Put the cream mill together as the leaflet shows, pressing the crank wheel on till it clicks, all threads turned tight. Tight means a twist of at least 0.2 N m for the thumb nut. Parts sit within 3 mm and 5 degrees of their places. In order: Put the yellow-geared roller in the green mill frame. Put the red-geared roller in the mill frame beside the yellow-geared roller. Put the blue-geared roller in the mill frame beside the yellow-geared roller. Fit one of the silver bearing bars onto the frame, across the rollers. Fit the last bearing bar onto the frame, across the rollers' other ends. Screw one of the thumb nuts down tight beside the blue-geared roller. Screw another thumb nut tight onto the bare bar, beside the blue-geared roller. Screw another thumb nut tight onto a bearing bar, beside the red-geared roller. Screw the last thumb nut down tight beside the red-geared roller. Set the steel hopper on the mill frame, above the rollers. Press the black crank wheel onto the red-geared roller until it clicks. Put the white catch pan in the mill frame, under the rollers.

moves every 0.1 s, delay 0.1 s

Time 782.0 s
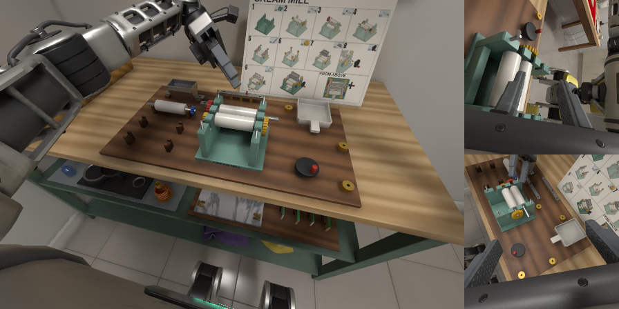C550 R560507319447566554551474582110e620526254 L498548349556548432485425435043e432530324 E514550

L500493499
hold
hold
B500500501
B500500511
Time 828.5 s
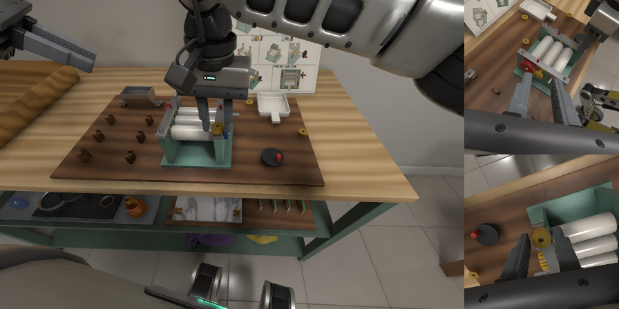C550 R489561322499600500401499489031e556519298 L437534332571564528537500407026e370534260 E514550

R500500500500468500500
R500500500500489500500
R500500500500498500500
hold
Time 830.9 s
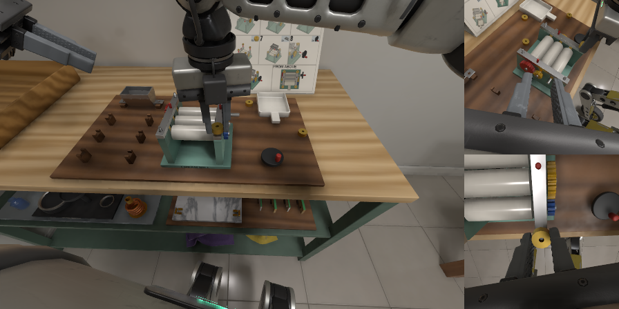C550 R489561321501600500600499495022e556509296 L437534332571564528537500407026e370534260 E514550

R500501501500556500500
R500501501500557500500
R500501501500557500500
R500501500500556500500e498487496
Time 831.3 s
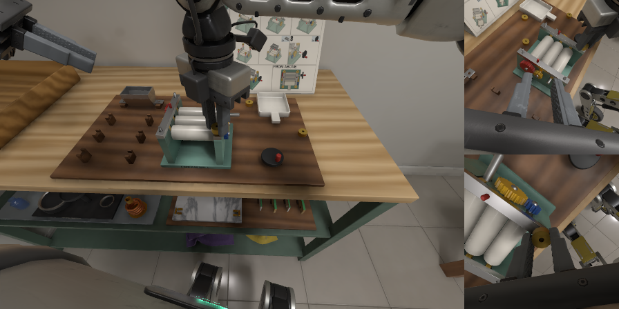C550 R489561322500600500553499415022e556505295 L437534332571564528537500407026e370534260 E514550

R500501500500552500500
R500501500500533500500
R500501500500508500510
R500501500500478500509
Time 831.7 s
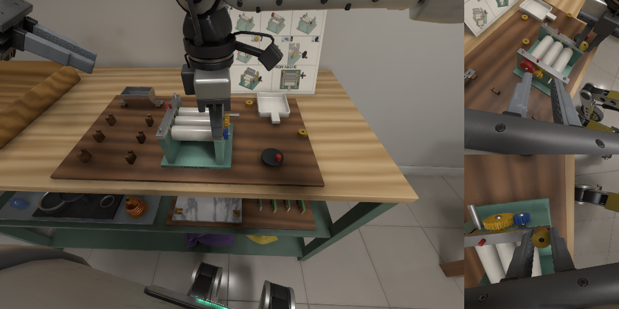C550 R489562322500600500506500400022e555502294 L437534332571564528537500407026e370534260 E514550

R500501500500454500500
R500500500500444500500
R501499500500443500500
R500499500500444500500
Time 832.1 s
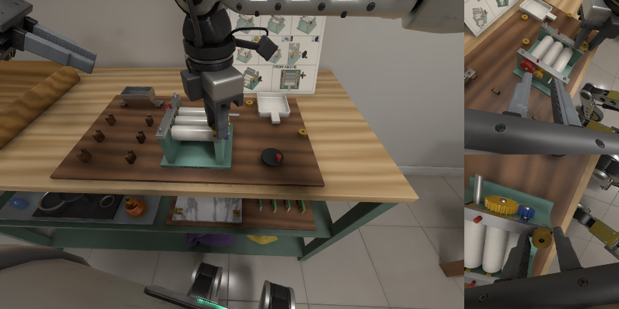C550 R489562321501600500567499426031e556506296 L437534332571564528537500407026e370534260 E514550

R500500500500444500500
R500501500500443500500
R500500500500443501500
R500500500500444501500
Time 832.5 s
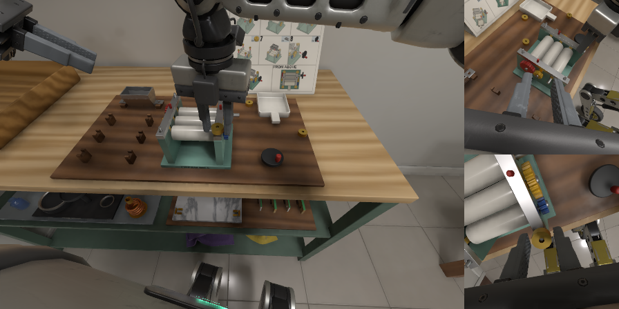C550 R489562321501600500600499503031e556510297 L437534332571564528537500407026e370534260 E514550

R500500501501444500500
R500500500501443500500
R499500500500443500500
R500500500500444500500
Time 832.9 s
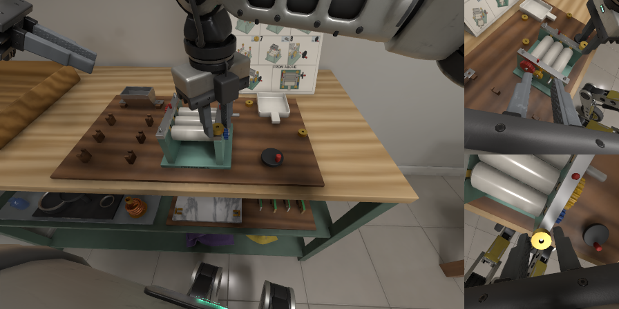C550 R489562322500600501554500584031e557513297 L437534332571564528537500407026e370534260 E514550

R500500500500444500500
R500500500500444500500
R500500500500443500500
R500500500500443500500
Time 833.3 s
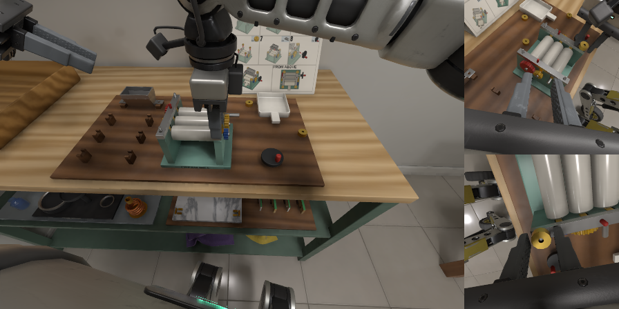C550 R489562322500600500482500598031e557516298 L437534332571564528537500407026e370534260 E514550

R500500500500444500500
R499500500500444500500
R500500500500443500500
R500500500500443500500
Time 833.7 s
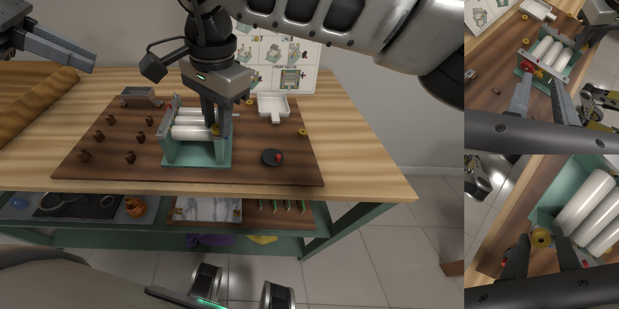C550 R489562322500600500413500550031e556518298 L437534332571564528537500407026e370534260 E514550

R500500500500444500500
R500500500500444500500
R500500500500443500500
R500501500500443500500
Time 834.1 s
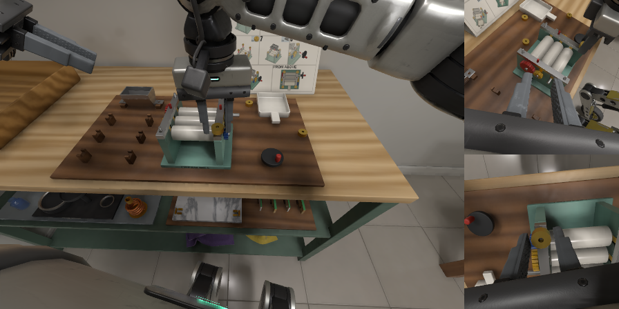C550 R489562322500600499410500456031e556519299 L437534332571564528537500407026e370534260 E514550

R500501500500448500500
R500500500500468500500
R500499500500489500500
hold
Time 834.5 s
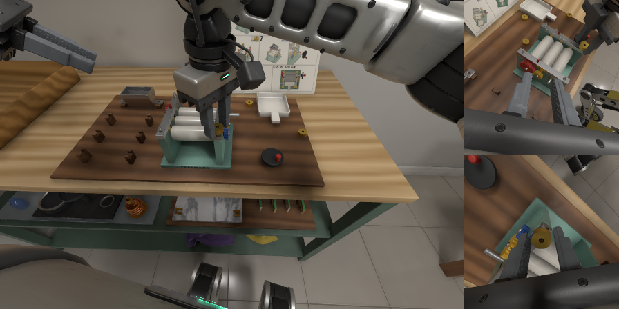C550 R489562322500600499442499418031e556520299 L437534332571564528537500407026e370534260 E514550

hold
R500500500500524500469
R500500500500548500500
R500500500500556500500
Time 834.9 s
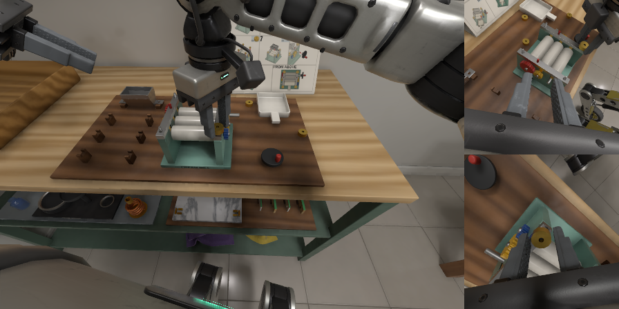C550 R489562322500600499424500435022e556519299 L437534332571564528537500407026e370534260 E514550

R500500500500556500500
R500500500500556500500
R500500500500557500500
R500501500500557500500
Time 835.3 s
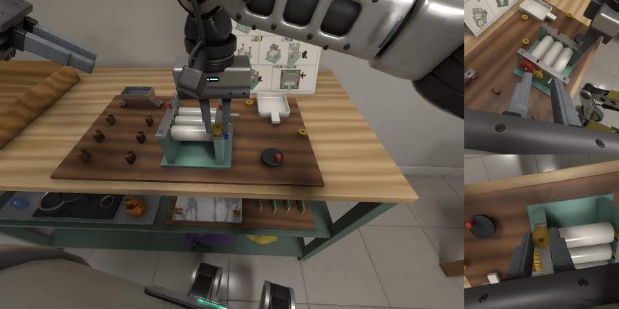C550 R489562322500600500401500515022e556518298 L437534332571564528537500407026e370534260 E514550

R499501500500556500500
R499501500500556500500
R499501500500557500500
R499501500500557500500
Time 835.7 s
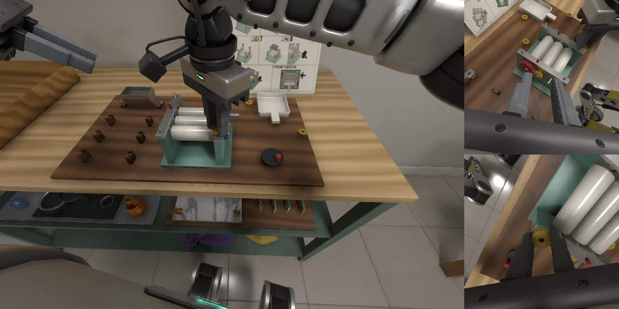C550 R489562322499600500448500585022e557516298 L437534332571564528537500407026e370534260 E514550

R499501500500556500500
R499501500500556500500
R499501500500557500500
R499501500500557500500
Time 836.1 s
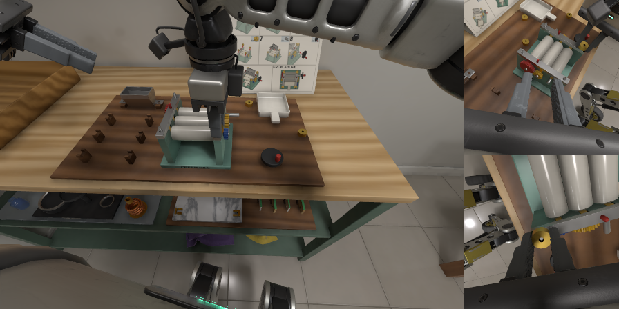C550 R489562321500600501541499591022e557514298 L437534332571564528537500407026e370534260 E514550

R499501501500556500500
R499501501500556500500
R499501501500557500500
R499501501500557500500
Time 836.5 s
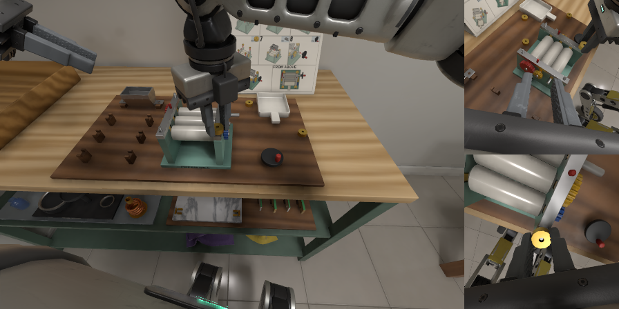C550 R489562321500600501592499539022e556511297 L437534332571564528537500407026e370534260 E514550

R500501501500556500500
R500501501500556500500
R500501501500557500500
R500501501500558500500
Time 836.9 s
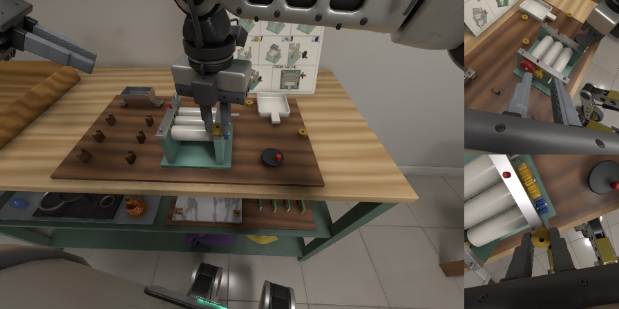C550 R489562321501600500590499456022e556508296 L437534332571564528537500407026e370534260 E514550

R500501501500554500500
R500501500500535500500
hold
hold
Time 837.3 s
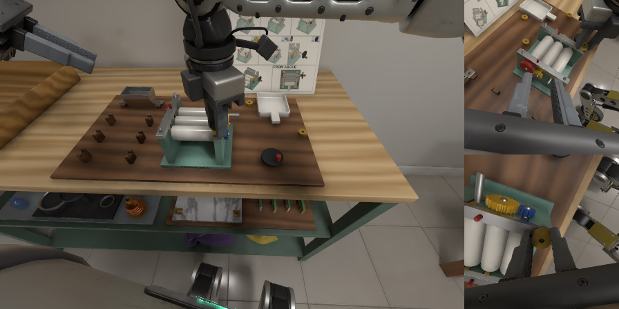C550 R489562321500600500548500412024e556505295 L437534332571564528537500407026e370534260 E514550

hold
R500501500500501500510
R500501500500501500507
hold
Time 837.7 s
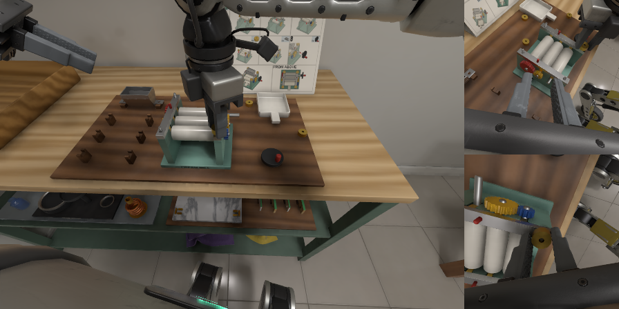C550 R489562321500600500547500412031e556505295 L437534332571564528537500407026e370534260 E514550

hold
R500497500
R500492500
R500485500
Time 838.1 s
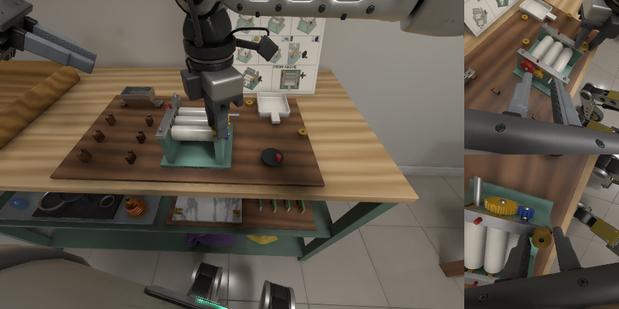C550 R489561321500600500547500412031e556505295 L437534332571564528537500407026e370534260 E514550

R501479499
R501478498
R501482498
R501488499
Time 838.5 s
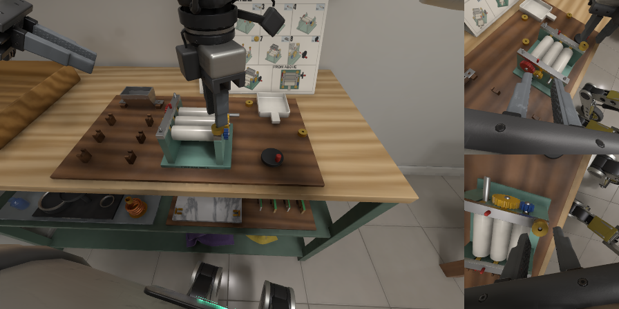C550 R489551321500600500547500412031e556501294 L437534332571564528537500407026e370534260 E514550

hold
hold
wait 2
B500500501
B500500509
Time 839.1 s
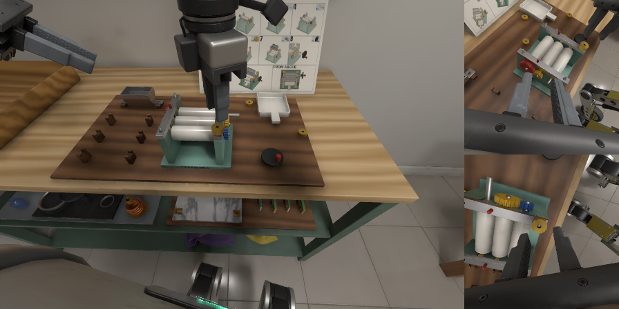C550 R489551321500600500547500412031e556500293 L437534332571564528537500407026e370534260 E514550

B500500523
R499500500 B500500538
L499500499 B500500551
R499500500 L499500499 B500500561
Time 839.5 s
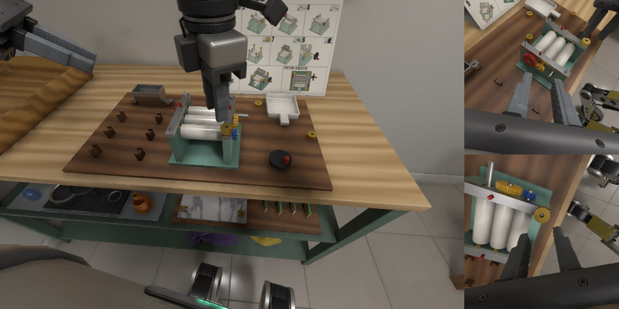C550 R489551321500600500547500412031e555500293 L437534332571564528537500407026e370534260 E514550

B500500567
R499500499 L499500500 B500500568
B500500565
B500500558
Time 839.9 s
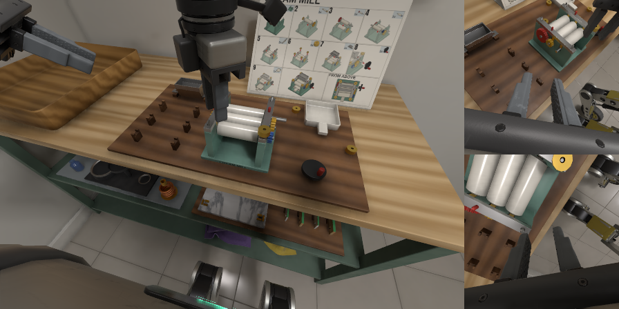C550 R489551321500600500547500412031e555500293 L437534332571564528537500407026e370535260 E514550

B500500547
R501500501 L501500500 B500500533
B500500518
R501500500 L502500501
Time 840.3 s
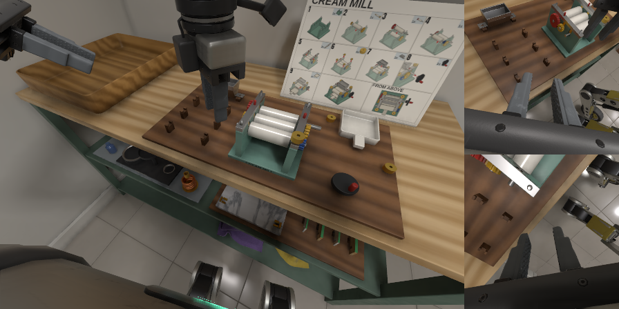C550 R489551321501600500547500412031e555500293 L437534332571564528537500407026e370535260 E514550

R501500500
R501500500
hold
hold
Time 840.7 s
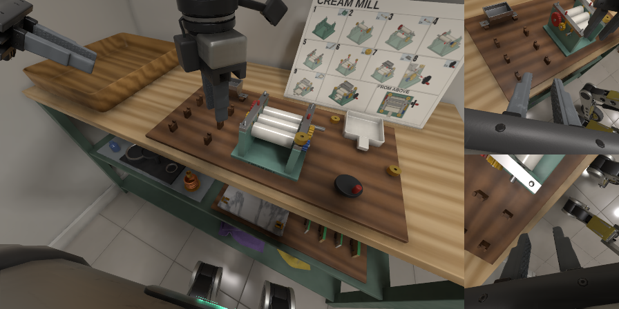C550 R489551321500600500547500412031e556500293 L437534332571564528537500407026e370534260 E514550

E498500
E481500
E451500
E419500
E399500
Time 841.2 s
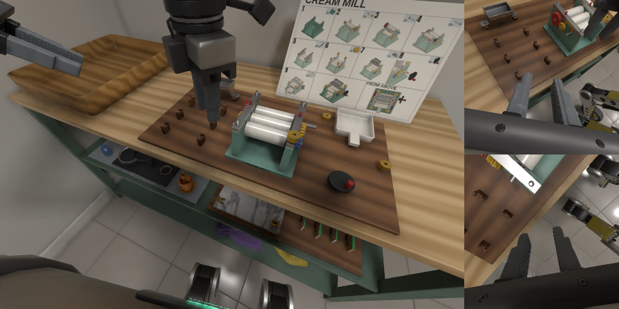C550 R479551319500600500557500418031e548500300 L426534324567564537548500412026e368534245 E507550

E398500
E418500
hold
hold
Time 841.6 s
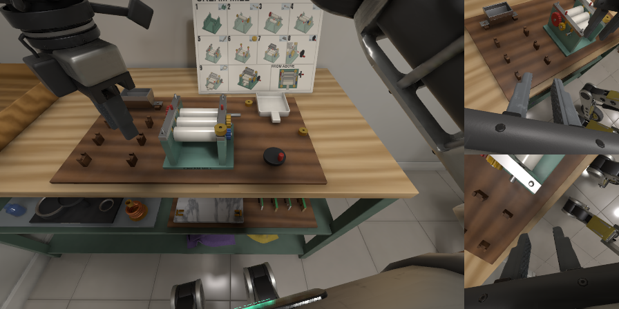C550 R446551304500600500586500449031e517500315 L396534286546564561580500440026e376534190 E483550

hold
hold
hold
hold
hold
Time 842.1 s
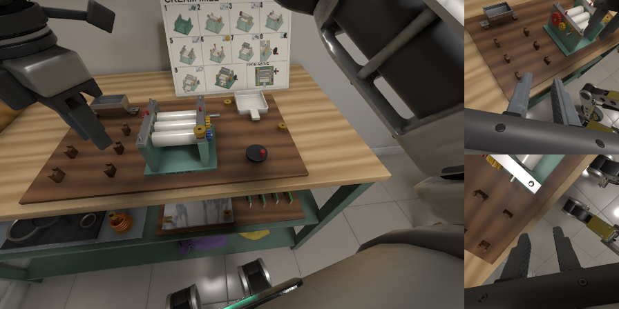C550 R444551303500600500587500451031e515500316 L394534284544564563582500442026e377534187 E481550

R507500504500496500513
R515500508500492500500
R526501515500487500500
R535501520500481500500
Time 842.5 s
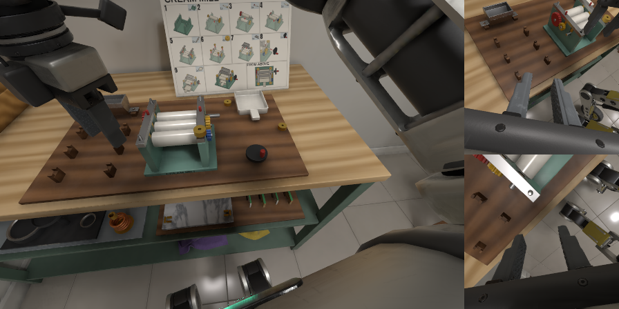C550 R452551308500600500594500466044e521501319 L394534284545564563582500442026e377534187 E481550

R541501524500477500500
R544501525500476500500
R545502525500476500500
R545502525500475499500
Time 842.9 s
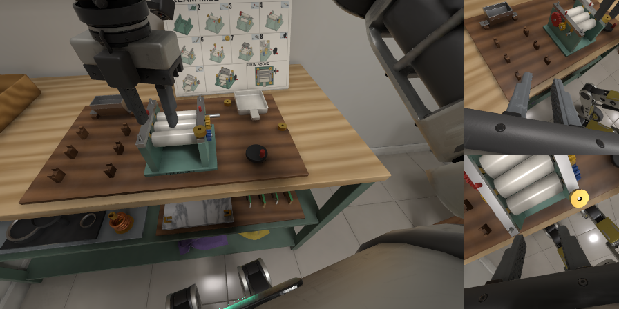C550 R469551317499600500600501497044e541504326 L394534284545564563582500442026e377534187 E481550

R545503525500475499500
R544505525500476500500
R543510524500476500500
R542515524500476499500
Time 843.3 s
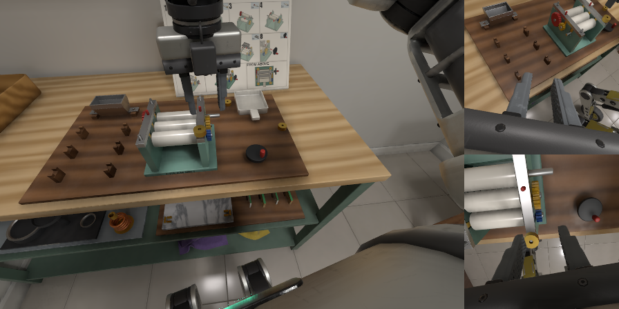C550 R489554329499600500594500534044e560511327 L394534284545564563582500442026e377534187 E481550

R540520523500477499500
R539523523500478500500
R539524522500478500500
R540524522500478500500
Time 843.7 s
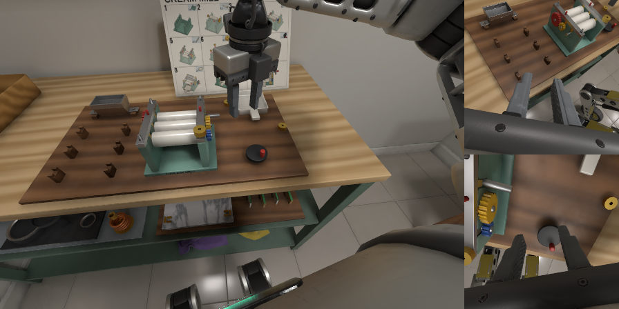C550 R509565340500600500574500567044e577519324 L394534284545564563582500442026e377534187 E481550

R540524522500478500500
R539524522500478499500e528511486
R537522521501479499500e522507487
R533520519501481500500
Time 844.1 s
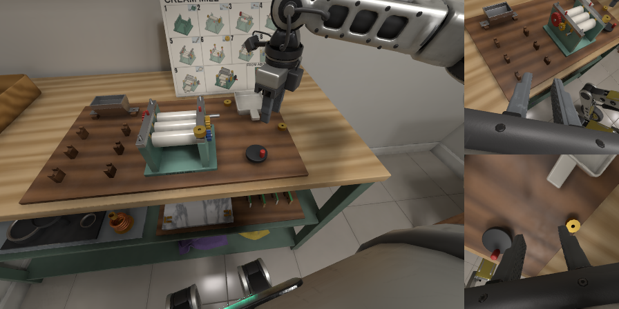C550 R524575349500600500552500585044e589524319 L394534284545564563582500442026e377534187 E481550

R525515515500486500500
R516510509500491500500
R507505504
R502501501500499500500
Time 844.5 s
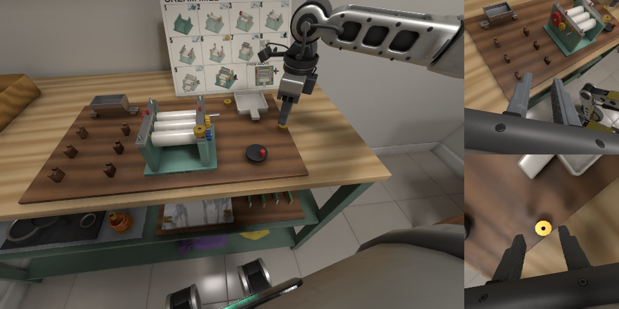C550 R532579354500600500539500592044e593526316 L394534284544564563582500442026e377534187 E481550

hold
hold
R500505500
R500511501
R500516501500499499500
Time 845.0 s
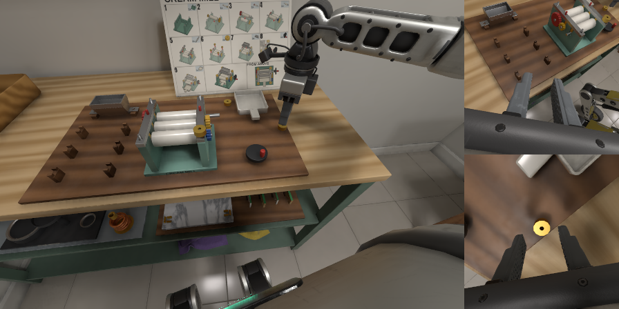C550 R532581354500600500538500592044e593527316 L394534284545564563582500442026e377534187 E481550

R500518500
R500514500
R500508500
R500503500
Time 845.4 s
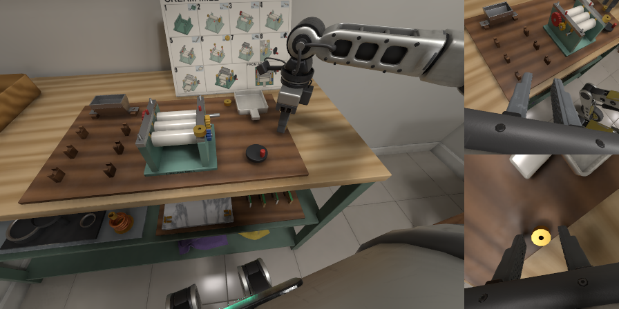C550 R532587354501600500538500593044e593529316 L394534284544564563582500442026e377534187 E481550

hold
R500500500500500500460
R500500500500500500460
R500500500500500500471
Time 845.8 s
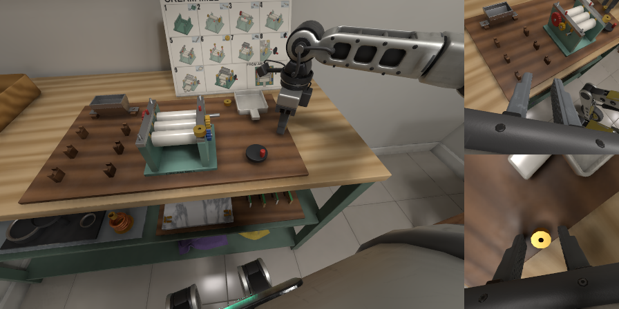C550 R532588354501600500538500593024e593529316 L394534284544564563582500442026e377534187 E481550

hold
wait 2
R500495500
R499489499
R494481497500495500500
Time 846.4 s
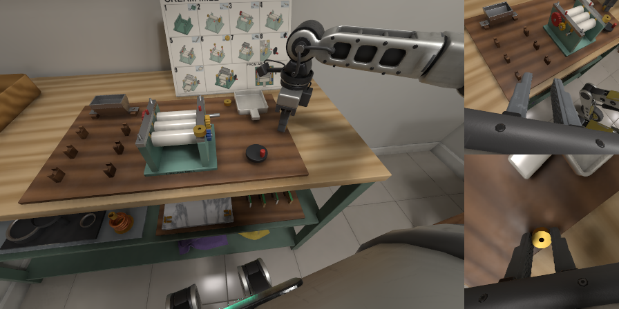C550 R532586354501600500538500593024e593529316 L394534284544564563582500442026e377534187 E481550

R487475495500489500500
R477473490500479500500
R467473485500470500500
R460474482500465500500e476486514
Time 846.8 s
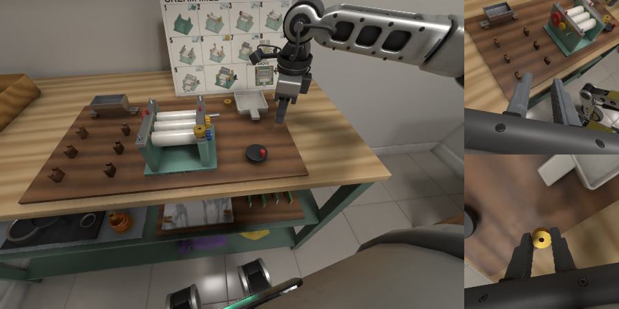C550 R522574349501600500508500600024e587525320 L394534284544564563582500442026e377534187 E481550

R457474480500462500500
R457474480500461500500
R456475480500461500500
R456476480499461500500
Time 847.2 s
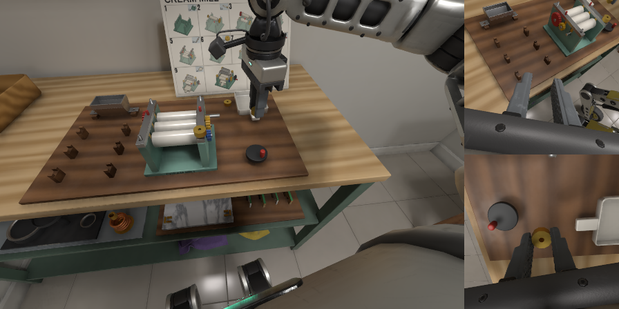C550 R505564341501600501457499590024e572519326 L394534284544564563582500442026e377534187 E481550

R456478480499460500500
R454481480500460501500
R453484479500459501500
R453489479500458500500e455491501
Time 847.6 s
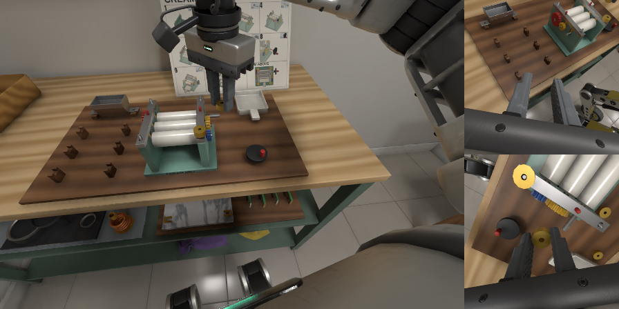C550 R485555332500600500413500549024e553515329 L394534284544564563582500442026e377534187 E481550

R454493479500458500500
R453497478500458500500
R454501479500458501500
R459505481500463501500
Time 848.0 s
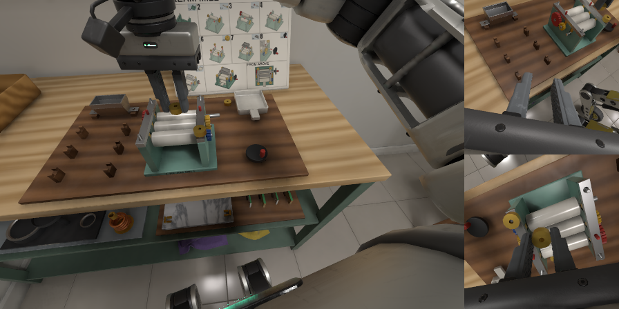C550 R464552322501600500401501486024e532513327 L394534284544564563582500442026e377534187 E481550

R466508484500469501500
R477509490500479500500
R488508495500489500500
hold
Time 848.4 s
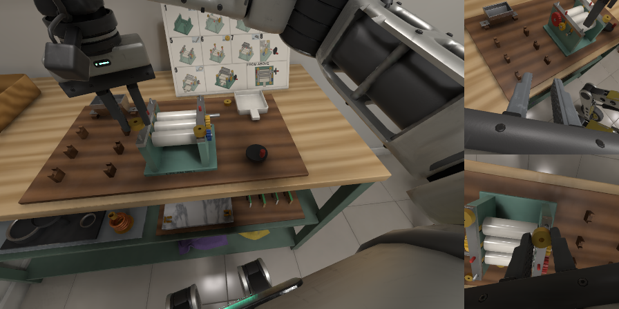C550 R452555316500600500415500448024e522515324 L394534284544564563582500442026e377534187 E481550

hold
hold
R500500500
R500501500
R501505501
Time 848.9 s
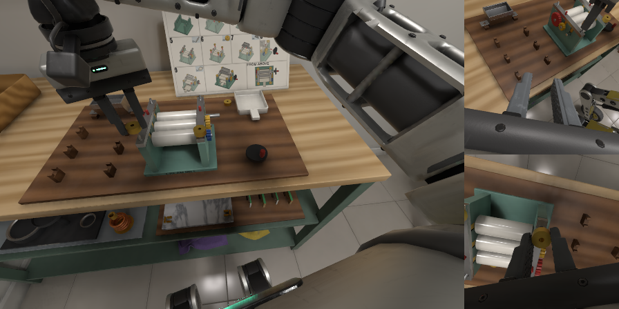C550 R451556316500600500416500446024e522515324 L394534284545564563582500442026e377534187 E481550

R501509501
R501511501
R500511501
R500507500
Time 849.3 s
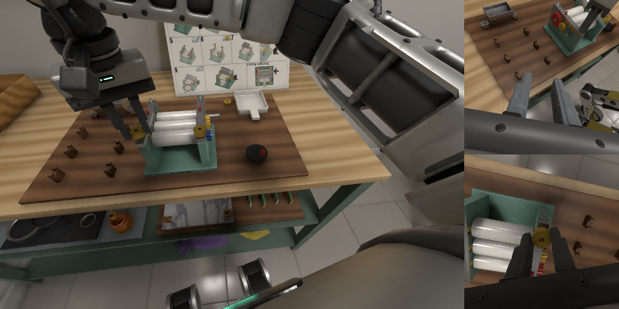C550 R451561316500600500416500446024e522518325 L394534284544564563582500442026e377534187 E481550

R500502500
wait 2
R500502500500524500500
R500502500500548500500
R500502500500556500500
